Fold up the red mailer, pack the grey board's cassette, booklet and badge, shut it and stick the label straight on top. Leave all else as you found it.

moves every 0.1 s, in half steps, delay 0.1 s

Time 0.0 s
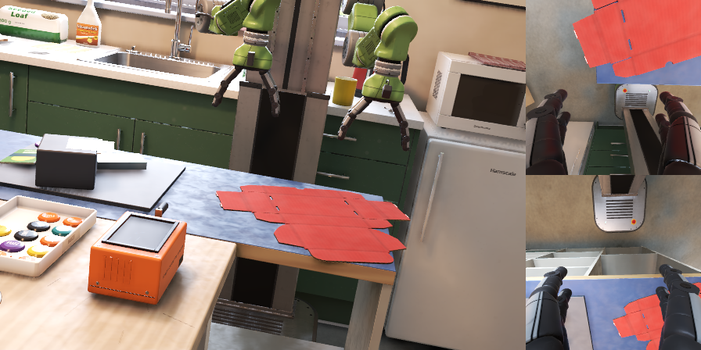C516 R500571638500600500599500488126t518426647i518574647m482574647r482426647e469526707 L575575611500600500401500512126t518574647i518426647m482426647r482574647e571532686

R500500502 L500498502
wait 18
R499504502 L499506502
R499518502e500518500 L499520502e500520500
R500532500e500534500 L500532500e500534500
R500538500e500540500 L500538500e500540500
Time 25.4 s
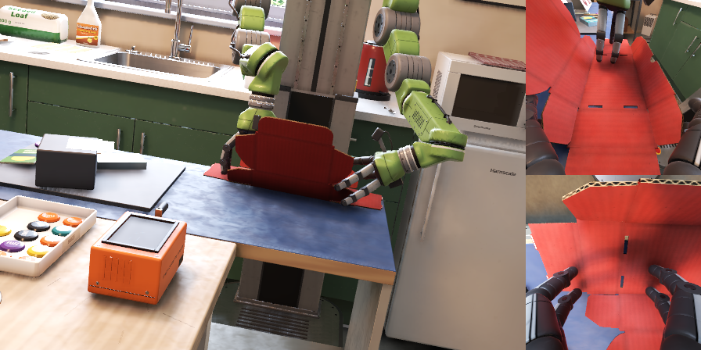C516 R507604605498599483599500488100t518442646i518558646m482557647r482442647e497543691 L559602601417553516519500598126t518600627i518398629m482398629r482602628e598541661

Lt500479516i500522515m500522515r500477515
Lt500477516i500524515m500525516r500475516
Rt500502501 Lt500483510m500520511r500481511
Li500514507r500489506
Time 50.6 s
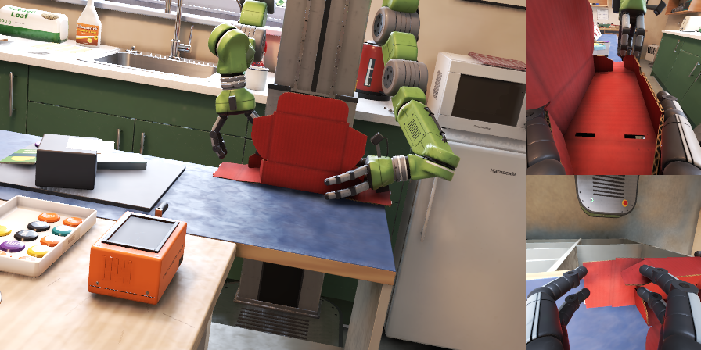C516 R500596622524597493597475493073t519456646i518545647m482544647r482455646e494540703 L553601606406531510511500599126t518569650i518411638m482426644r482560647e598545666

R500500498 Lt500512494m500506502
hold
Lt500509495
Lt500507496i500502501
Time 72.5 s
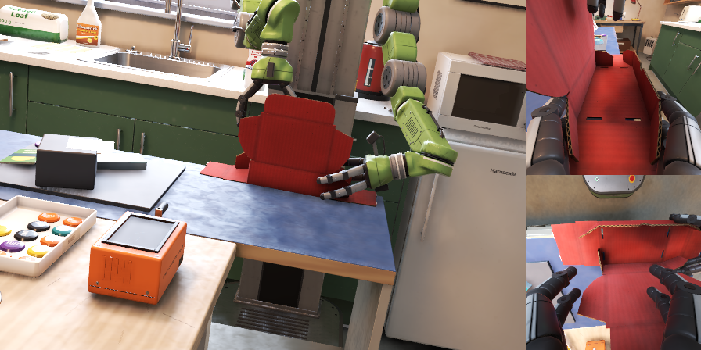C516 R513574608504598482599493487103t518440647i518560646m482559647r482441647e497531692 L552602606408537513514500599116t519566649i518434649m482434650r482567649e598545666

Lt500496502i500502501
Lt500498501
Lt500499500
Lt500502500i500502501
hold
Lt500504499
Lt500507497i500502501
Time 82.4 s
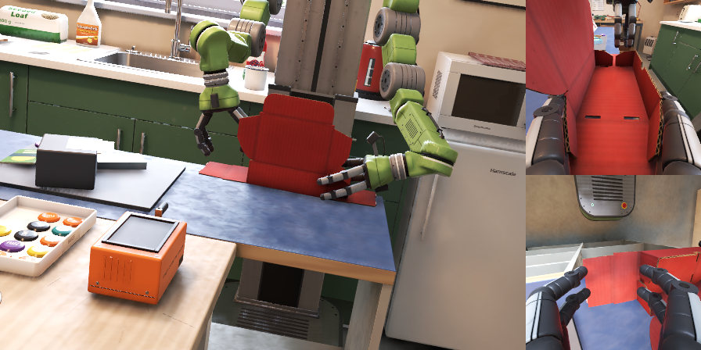C516 R488597624529596496595471486073t518456647i518545647m482544647r482456647e492537700 L552602606408537513514501599126t519573648i518427648m482431649r482566649e597548667

R488508511 Lt500501499
Lm500502501
hold
hold
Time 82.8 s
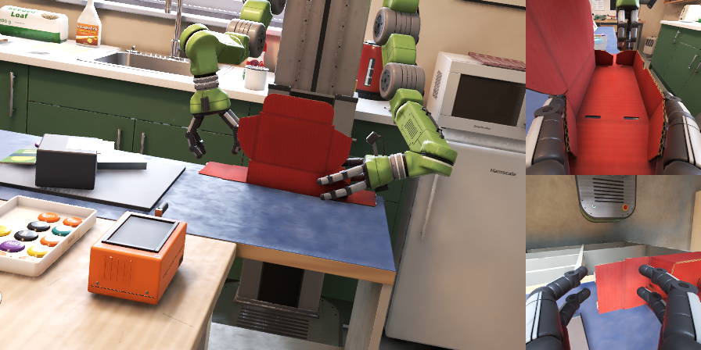C516 R486598625529596496595471486073t518456647i518544647m482544647r482456647e492537701 L552602606408537513514501599126t519574647i518427648m482431649r482566649e597548667

hold
Lt500497502i500494498
Lt500498502
hold
Lt500496502i500498499
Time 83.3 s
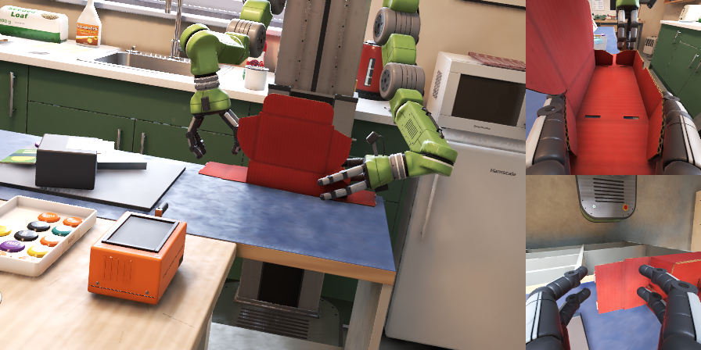C516 R486598625529596496595471486073t518456647i518544647m482544647r482456647e492537701 L552602606408537513514501599126t519574648i518420646m482431649r482566649e597548667

Lt500498501i500498499
Lt500501499
hold
Li500498499
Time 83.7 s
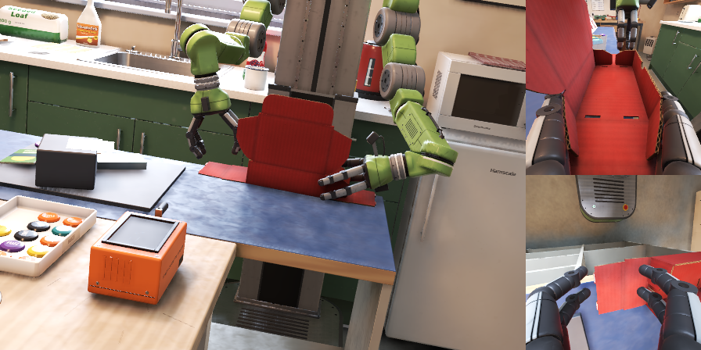C516 R486598625529596496595471486073t518456647i518544647m482544647r482456647e492537701 L552602606408537513514501599126t519574648i518418644m482431649r482566649e597548667

Lt500501499i500498499m500501501
Li500498499
Lt500499500
Lt500497501i500501501
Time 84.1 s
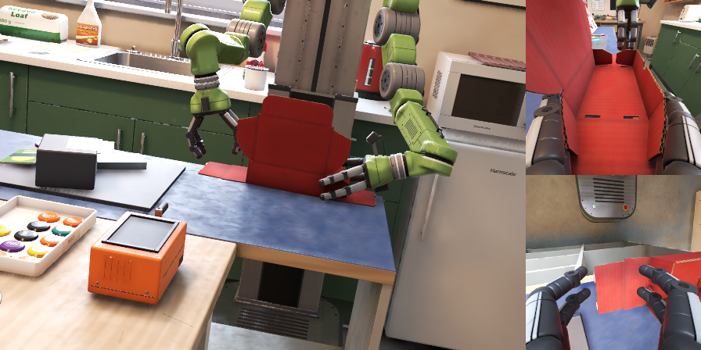C516 R486598625529596496595471486073t518456647i518544647m482544647r482456647e492537701 L552602606408538513514501599126t519575647i518416643m482430649r482566649e597548667

Lt500495502
Lt500494503i500499500
hold
Re500514500
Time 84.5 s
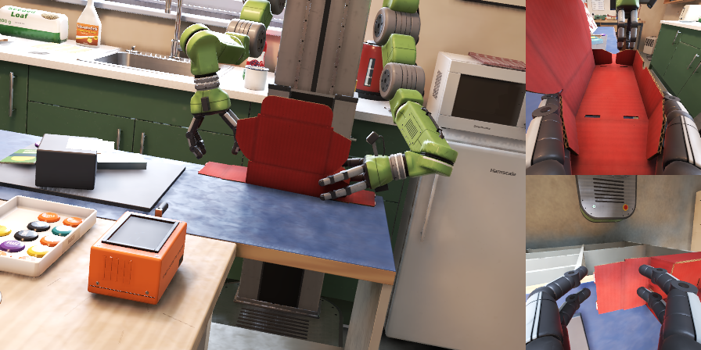C516 R486598625529596496595471486073t518456647i518544647m482544647r482456647e492537701 L552602606408537513514501599126t519571649i518415643m482430649r482566650e597548667

Re500530498 Lt500502499e501496496
Re500536498 Le501488494
Re499532496 Lm500501501e501488494
Lt500503498
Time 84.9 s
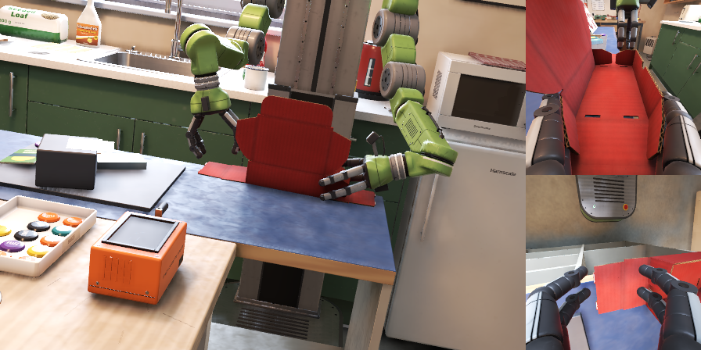C516 R486598625529596496595471486073t518456647i518544647m482544647r482456647e492544700 L552602605408537513514501599126t519574648i518416643m482430650r482566650e597547667

hold
Lm500502500
R499504504t500503496i500497497m500497496r500503496 Lt500497501i500499499
R500524527499502494500t500507491i500492490m500492489r500508489
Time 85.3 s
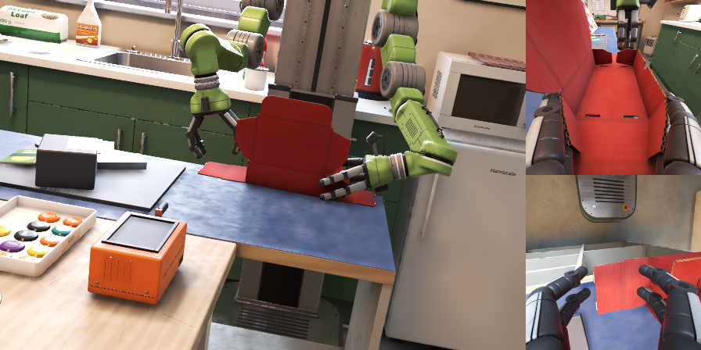C516 R486598625529596496595471486071t518457646i518544646m482543646r482457646e492545701 L552602605408538513514501599126t519576646i518416643m482430649r482566650e597547666

R499544548498502490500t500511487i500488485m500489485r500511485
R501556537t500510491i500496496m500496497r500504497
R507554513t500505500i500496501m500496501r500504501
R524534498t500497502i500499496m500498496r500502496 Lt500499501i500501501
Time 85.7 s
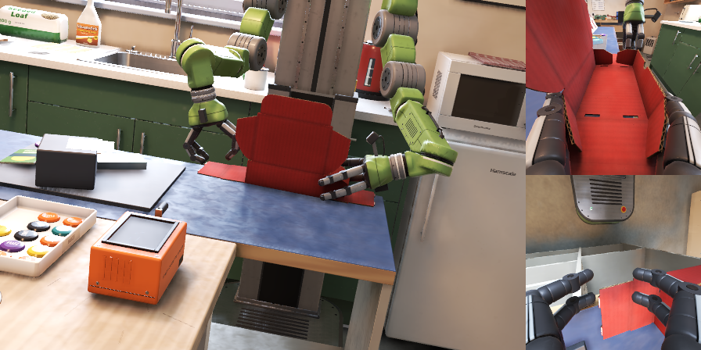C516 R487609632533594495593467485051t518468635i518535638m482535637r482465638e494548706 L552602606408537513514501599126t519574647i518418644m482429649r482565650e597547666

R539508493t500497499m500497493r500503493 Lt500498502
R538486497t500500494
R528458497t500502496i500500499m500501499r500499499 Lm500503501
R523436494t500504499i500496500m500496499r500504500 Lt500497501m500501500
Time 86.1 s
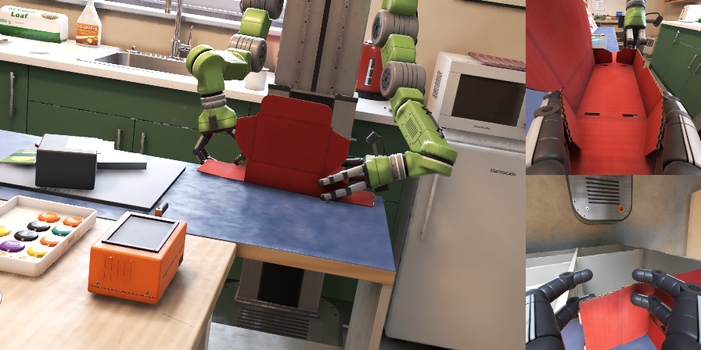C516 R494606630532594495593467485049t518467633i518532631m482531631r482468631e495548708 L552602605408537513514501599126t519573648i518418644m482430649r482565650e597546666

R523430494t500505500i500493499m500492497r500508498 Lt500499500
R514452497t500504500r500508498 Lt500501499
Rt500498498i500503499m500504501r500498499
Rt500497498
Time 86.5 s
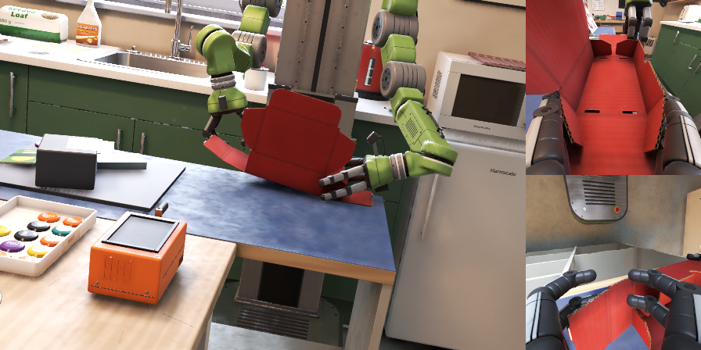C516 R497597629532594495593467485040t518471632i518526631m482525628r482472630e494546707 L552602605408537513514501599126t519574647i518417644m482429649r482564650e597546666

R500498500r500494500
Rr500496500 Lt500498501
R499504502 Lt500496502
R489534505 Lt500495502
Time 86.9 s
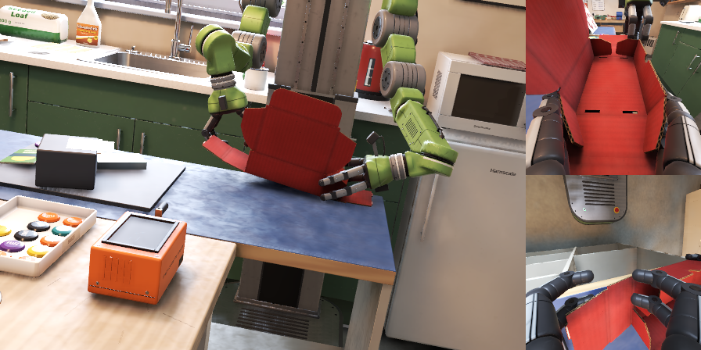C516 R497597629533594495593467485048t518468631i518532631m482531631r482467630e494546707 L552602605408537513514501599126t519574648i518417644m482429649r482564650e597547666

R479562507 Lt500494502
R473564508r500501500
R469550507r500502500 Lt500498501
R455528511
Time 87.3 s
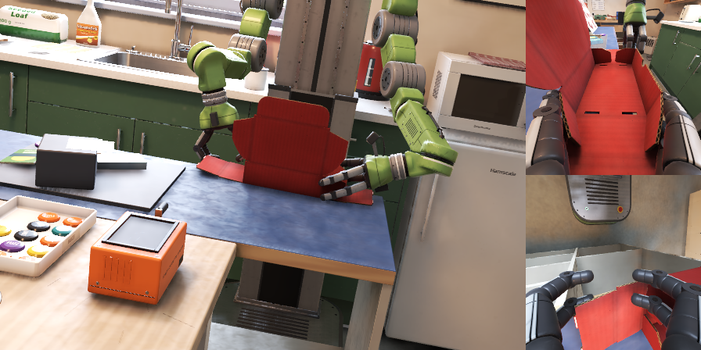C516 R492609630533594495593466485048t518468631i518532631m482532631r482467630e494548707 L552602605408538513514501599126t519569649i518417644m482429648r482564650e597547666

R443504512
R456472506501500506500
R479450491503500512500
R498464457502500518500
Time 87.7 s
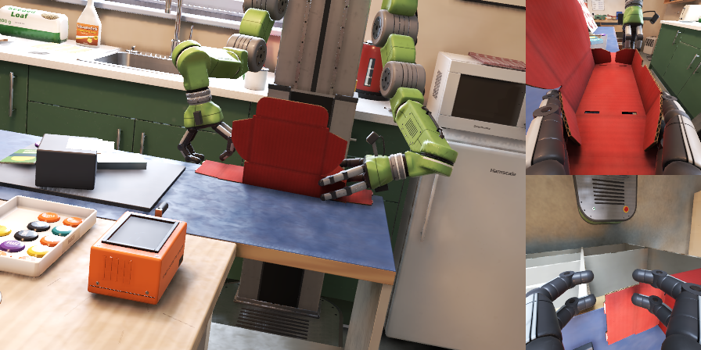C516 R483605631530595495594470485048t518468631i518532631m482532631r482468630e494547705 L552602606408538513514501599126t518570649i518417644m482429648r482564650e597547666

R505490427503500522500
R508502414504500526500
R507504416504500526500
R507514445502500526500
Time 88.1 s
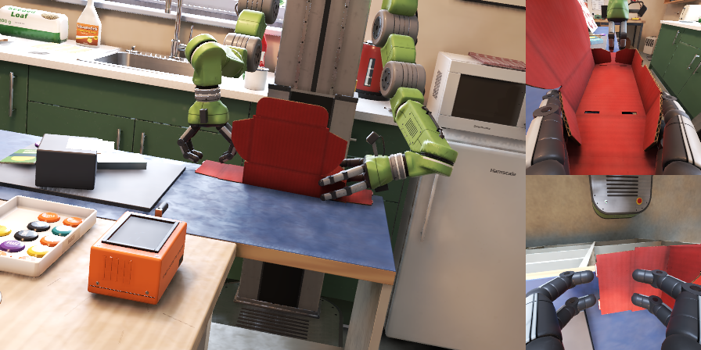C516 R483605613512599499598488484048t518468631i518532631m482532631r482468630e491546690 L552602605408538513514501599126t518570649i518418644m482430649r482564650e597547666

R507524478502500524500
R505526497500500516500 Lt500505498
R502520501 Lt500504498
R499514504
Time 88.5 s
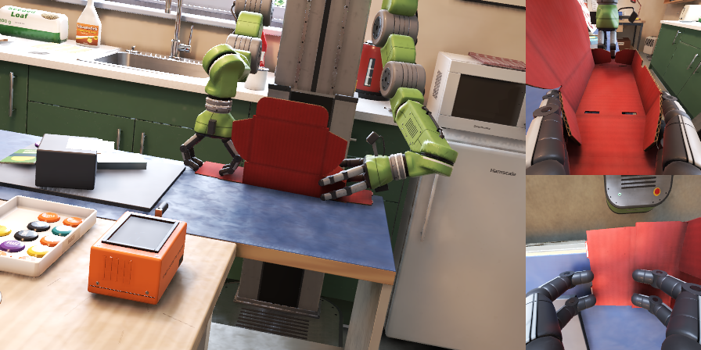C516 R484609610499600500599501485048t518468630i518532630m482532630r482468630e492547687 L552602606408537513514501599126t518573648i518418644m482429648r482564650e597547667

R499514504 Lt500502499m500502501
Rr500500501 Lt500500499
Lt500498500
hold
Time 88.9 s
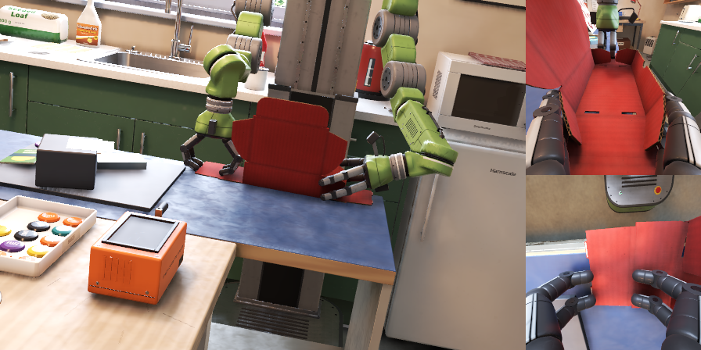C516 R484609610500600499599500485048t518468630i518532629m482532630r482468630e492547687 L552602606408537513514501599126t518574647i518418644m482429649r482564650e597546666

Ri500500502
Rt500501501m500500502r500500502 L496500501t500499500i500508503m500497498r500507497
Ri500501502 L487500499t500497501i500513504m500502500r500505498
Rm500501502r500501502 L479498497t500490503i500521506m500513503r500493501
Rt500501501i500501502 L477498497t500482505i500526507m500526505r500479504
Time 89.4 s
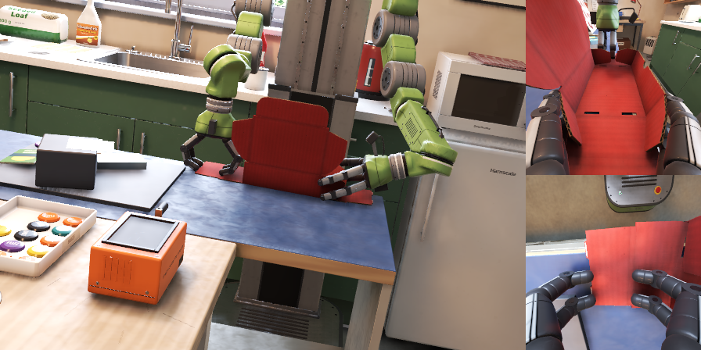C516 R484609610499600499599500485047t518468630i518531630m482531630r482468630e492547687 L551602605408537513514501599126t518573647i518424646m482429648r482568648e597547666

Rr500501502 L479498499t500480505i500523506m500528505r500476504
Rt500500501i500502503 L485498499500502500500t500486503i500515503m500527504r500475504
L488500501t500489502m500527504r500474504
Ri500504503m500504502
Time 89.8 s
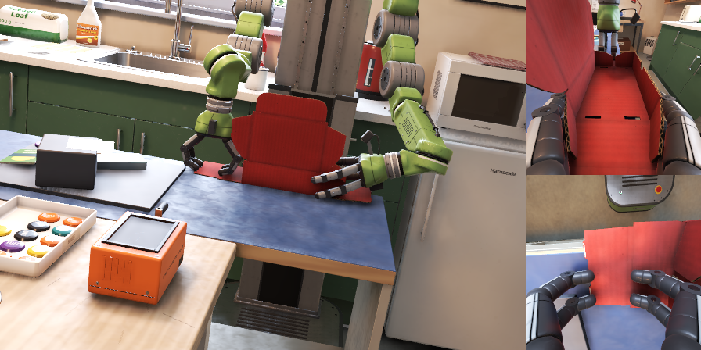C516 R484608610499600499599501484044t518469631i518529630m482530630r482468630e492547687 L549602605408538514515501599114t518564650i518434649m482434649r482565649e596546666

Ri500505503 L490500500i500513503m500528504
Rt500499501
Ri500506503m500505502
R499514506501500498500
R502506508501500496500i500507503m500506502 L496502499
R505496511501498494500 L500504498i500512503r500473504
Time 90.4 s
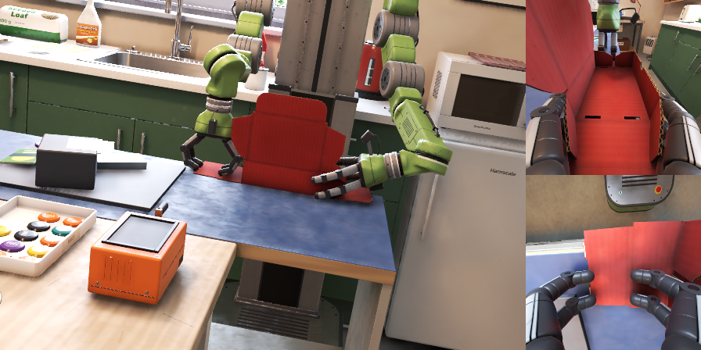C516 R484608610500600499599500484045t518469631i518530631m482530631r482468631e492547687 L549602605408538514515501599114t518564649i518434649m482434649r482565649e596546666

R513490521500498484500i500507502m500505501 Lm500525504
R521488528498500474500t500500499i500503500m500500499
R525490519497500478500i500498498m500497498r500500499
R524496507498500490500i500496498 L500500502
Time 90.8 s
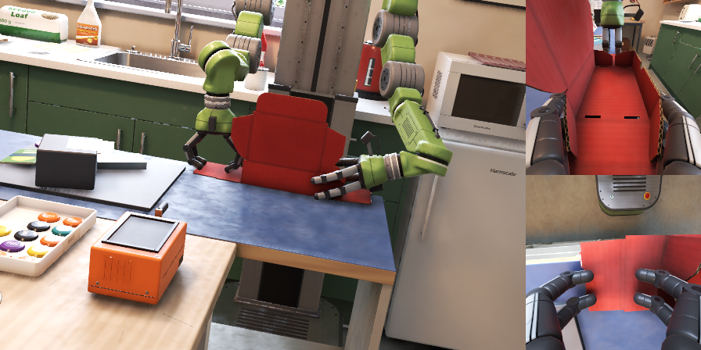C516 R488607614513599498598487485052t518468631i518536633m482535632r482468632e492547691 L549602604408537514515501599114t518564649i518434649m482433649r482564649e597546665

R516500500
R505500505500500498500i500498499 Li500511503m500526504
R490496527499500494500m500502501
R476492553500500492500
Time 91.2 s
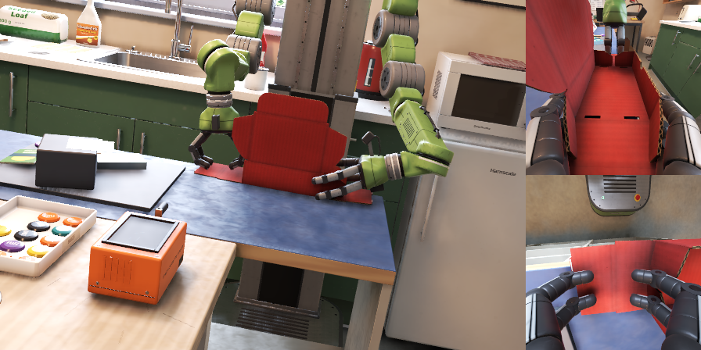C516 R490606615516599497597483485047t518468630i518531630m482531630r482469631e492548694 L549602604408537514515501599114t518564649i518433649m482433649r482564649e597546665

R466488566500500490500i500501500
R466490564499500488500
R477502551498500484500 Lt500491502i500513503m500528504r500473503
R490516533497500480500
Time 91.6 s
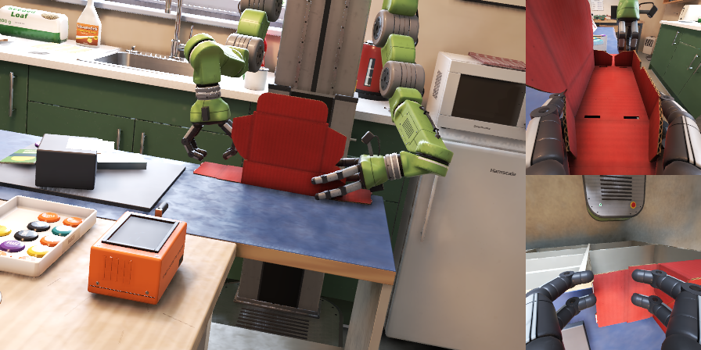C516 R484604628525597496596475485047t518468630i518531630m482532631r482468631e493547704 L549602604408537514515501599114t518563649i518433649m482433649r482564650e597546665

R498532519499500486500
R507536504
R526524498
R540506495
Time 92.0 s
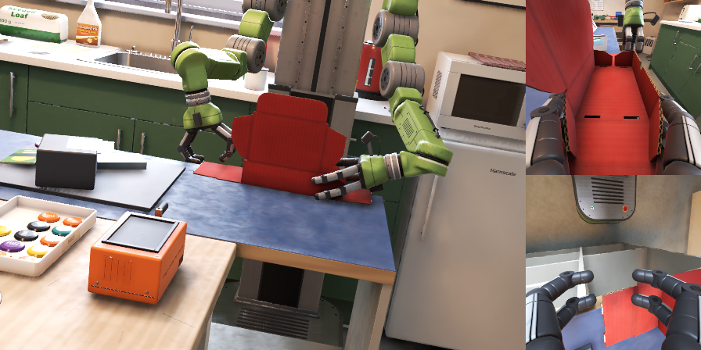C516 R485610630533594495593466486048t518468630i518532630m482532631r482468631e494549705 L549602604408537514515501599114t518563649i518433649m482433649r482564650e597546665

R536480495
R526456498 Lm500529504
R522436497
R521430495e499478494 Le500502498
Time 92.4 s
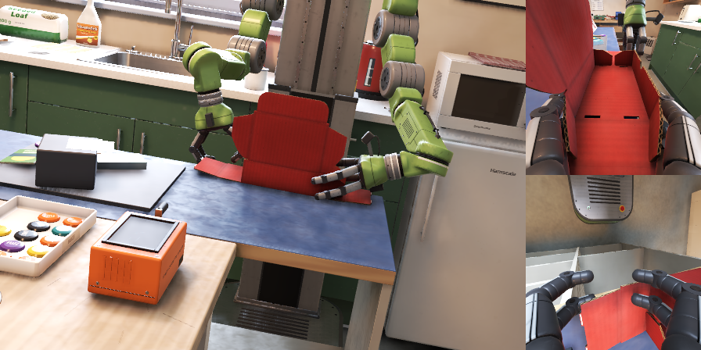C516 R492604629532594495593467485048t518468630i518532630m482532631r482468631e494548706 L549602604408537514515501599115t518564649i518433649m482433649r482564650e597546665

R516454496r500501499
R506484499r500502499 L499502502500500498500
hold
Rr500503499
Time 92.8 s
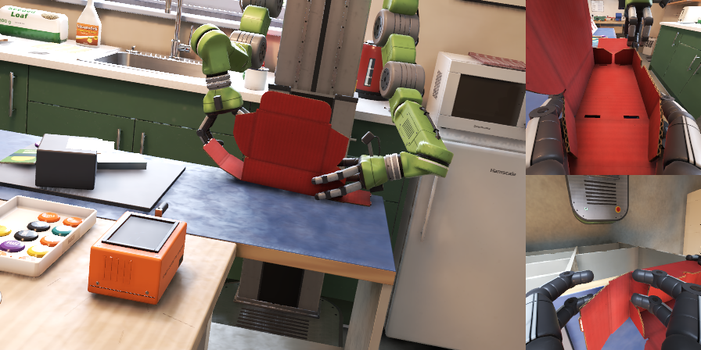C516 R495597628533594495593467485048t518468631i518532630m482532631r482466631e494546706 L549602604408537513515501599116t518564649i518432648m482433649r482564650e597547665

R504492499
R527468492r500504498
R554444485
R574444484500498502500 Lm500530504r500472503
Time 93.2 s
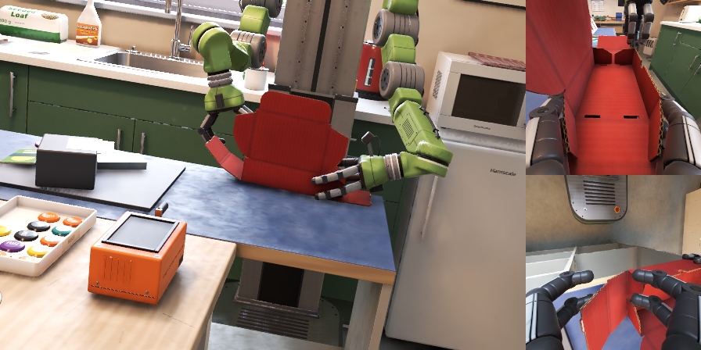C516 R498592627533594495593467485048t518468631i518532630m482532631r482467630e494544704 L549602604408537513515501599114t518563649i518433648m482433649r482564650e597547665

R583460486501498506500r500503499
R582480489501500506500r500503500
R570490491501500506500
R538462487499500506500r500503500
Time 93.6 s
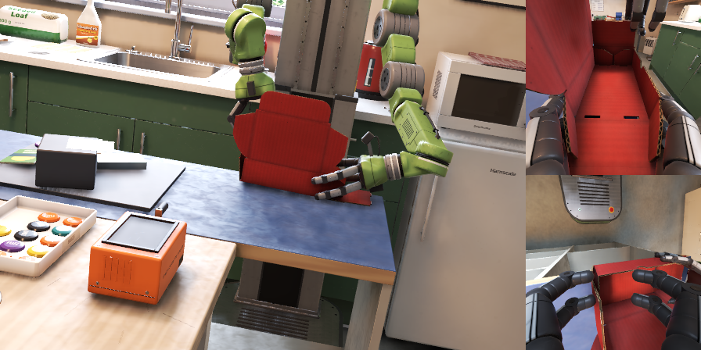C516 R515585624528596496595472485048t518468630i518532630m482532631r482467630e495544700 L549602604408537513515502599114t518563649i518433649m482433649r482564650e597547665

R508432484 L499500502
R497446488500498500500r500505499
R497480497r500502500
R498496500500500500500r500499501 Lr500471503
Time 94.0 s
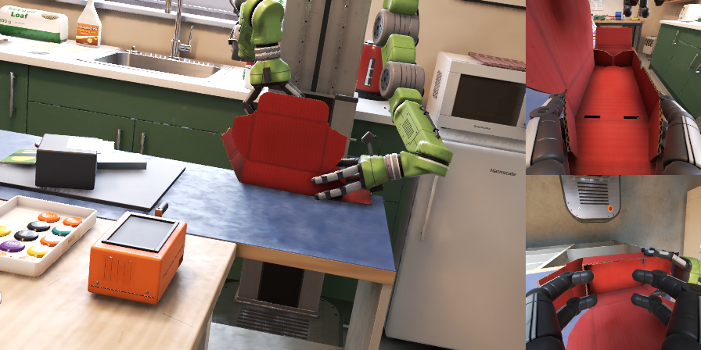C516 R518575621526597496596474486048t518468630i518532630m482532631r482471630e495540696 L549602604408538514515502599114t518563649i518433649m482433649r482564650e597547665

Rr500497501
R495500503
R474506504500498500500 L501500506502498500500
R454510505 L504500509502496500500
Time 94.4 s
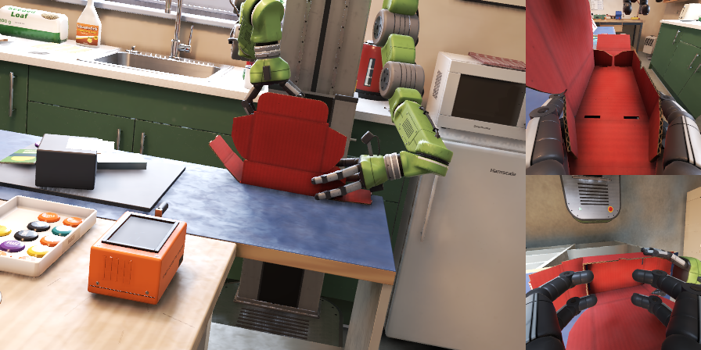C516 R517575621526597496595474486048t518468630i518532630m482532631r482469631e495540696 L549602604408538513515502599114t518563649i518433649m482433649r482564650e597547666

R442512506500496500500 L505500511502496500500
R442512506 L505500513502496500500
R446512505500496500500 L507500513502496500500
R449514502 L507500511502496500500
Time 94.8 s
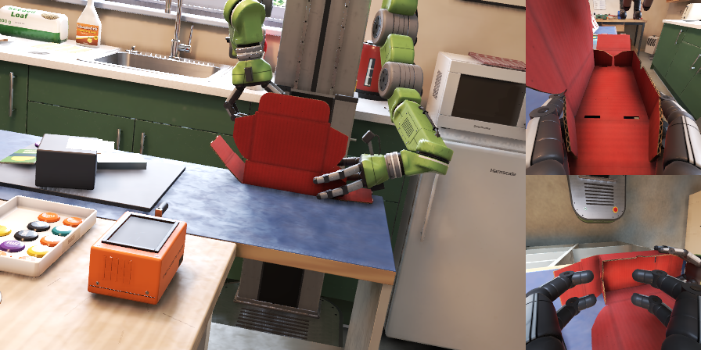C516 R505578622526596497596473488048t518468630i518532630m482532631r482468631e493540697 L550602606408538511512501599114t518563649i518433649m482433649r482564650e596548670

R451516502500496500500 L507500511
R449518502500496498500 L505500511502496500500t501492501
R431526504
R413538505500500498500 L501500504
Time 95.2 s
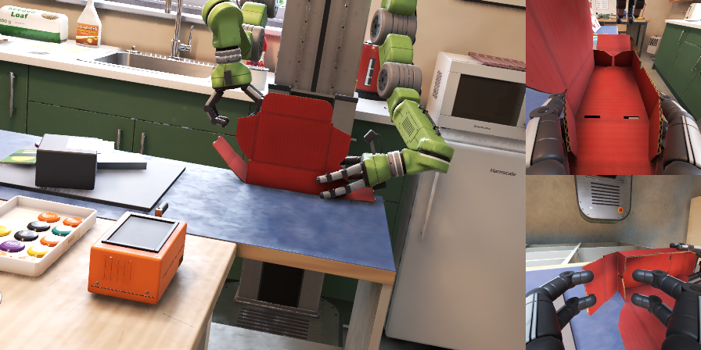C516 R493582622528596497595472491048t518468630i518532630m482532631r482468631e492540697 L551602608408538508510501600114t519563649i518433649m482433649r482564650e596548673

R411552505499500494500e483504488
R421556505498500492500
R454536505
R484512504 Li500512503r500473503
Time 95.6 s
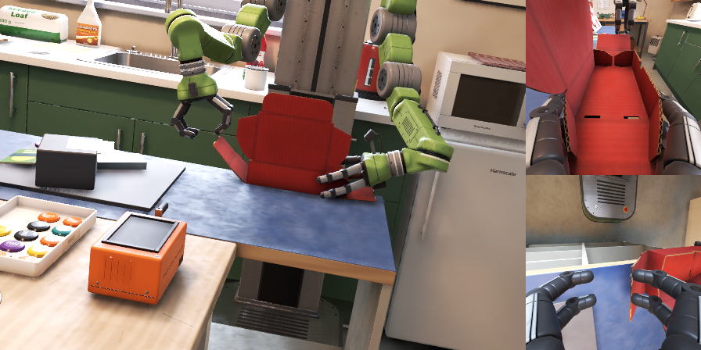C516 R476593623533594497594467491048t518468630i518532630m482532631r482468631e488541694 L551602608408538508510501600114t519563649i518433649m482433649r482564650e596548673

hold
R502498501
hold
hold
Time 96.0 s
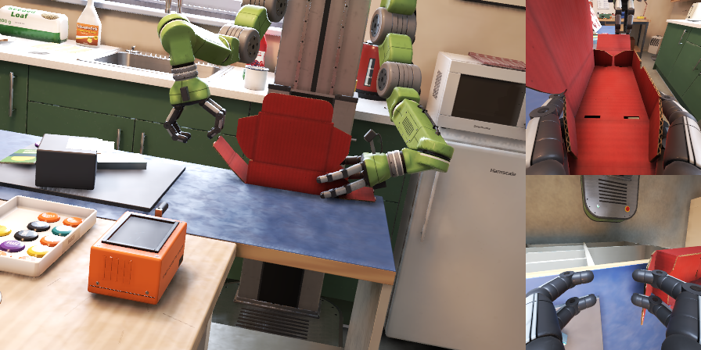C516 R475593623532595497594467491048t518468630i518532630m482532631r482468631e488541694 L551602608408538508510501600114t519563649i518433649m482433649r482564650e596548673

hold
R502500500
hold
hold
R500498502
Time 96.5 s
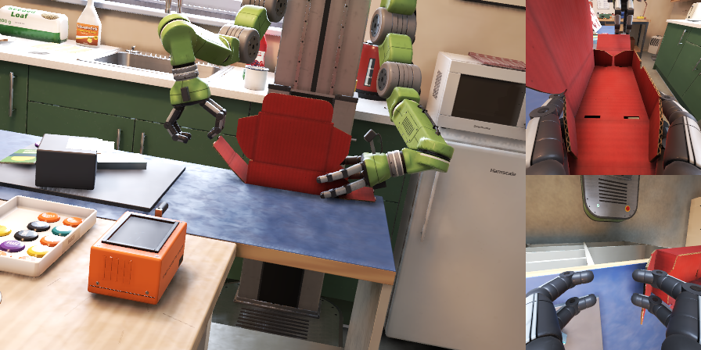C516 R475593623532595497594467491048t518468630i518532630m482532631r482468631e488541694 L551602608408538508510501600114t519563649i518433649m482433649r482564650e596548673

Lt500493502m500529505
R499516502500500498500
R494546501501500494500
R512548497498500492500 Lm500530504r500471503
R548518493497502495500
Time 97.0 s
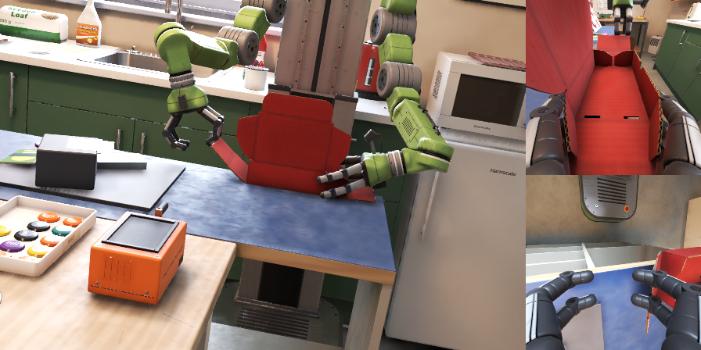C516 R475600622536593496593464491046t518468630i518530630m482529630r482468631e487543693 L552602608408538508509501600115t519564649i518433649m482433649r482564650e596548673

R576492490495502497500m500503501 Li500513503
R581474485492502502500i500503502
R578468481488504503500m500503501
R573472478486506501500m500501500 Lr500472503
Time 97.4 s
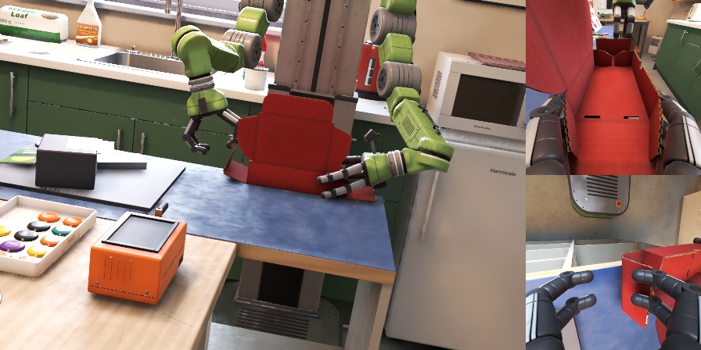C516 R491596619536593491592463492048t518468630i518532631m482532631r482468631e491545698 L552602608408538508509501600114t519564649i518433649m482433649r482564650e596548673

R569482479484508500500
R565492480482508500500m500499500
R558504484482506500500e508526527 Le500498498
R551512490484506502500
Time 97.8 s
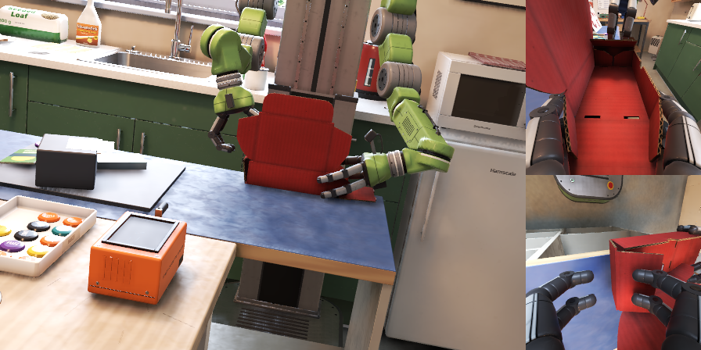C516 R505594614535591478592463491047t518468631i518532630m482532631r482468631e494548703 L551602608408538508509501600115t519564649i518433649m482433649r482564650e596548673

R538514495488506503500
R524516498489504505500
R512516499491504514500
R504514499492504527500
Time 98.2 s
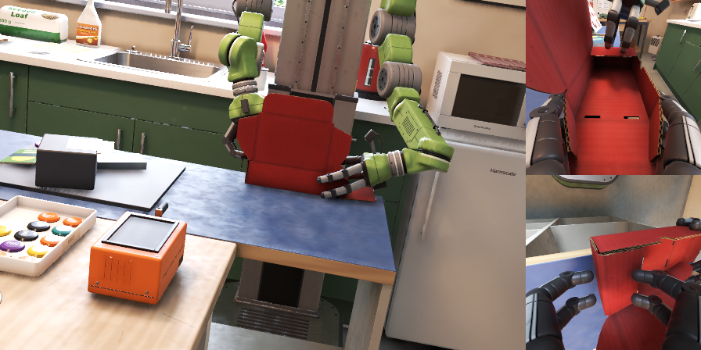C516 R511597612528591470594468491048t518468631i518532630m482532631r482468631e494552707 L551602608408538508509501600115t519564649i518433649m482433649r482564650e596548673

R498514500494502534500
R494518501499500537500
R490516502502500533500i500500501
R486512503502500526500
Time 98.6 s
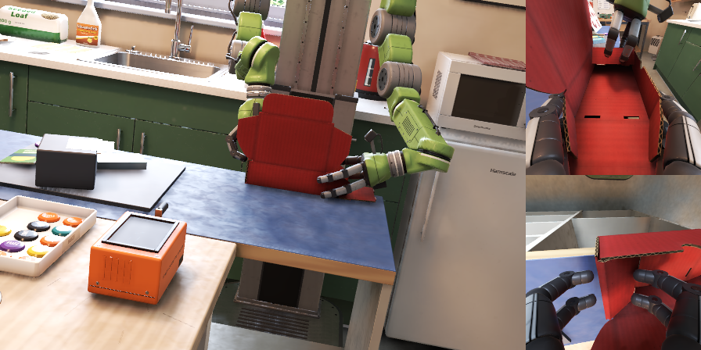C516 R509600612505595469599492490049t518468630i518533631m482532631r482468631e494552707 L551602608408538508509501600115t519564649i518433648m482433649r482564650e596548673

R486508503502500518500
hold
R499500502499500502500i500497500
hold
